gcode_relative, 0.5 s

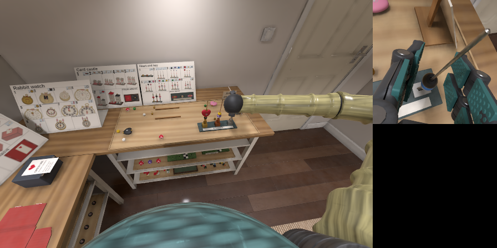R 730 -371 137, 62 -41 -67, -49 -87 7, 38. Base. Head -7 45. Camera 131 -11 652, 70 -9 -71, -12 -99 0

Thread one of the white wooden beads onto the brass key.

G91 G1 X-42.2 Y31.8 Z45.9 A0.0 B-0.5 C0.0 S37.6
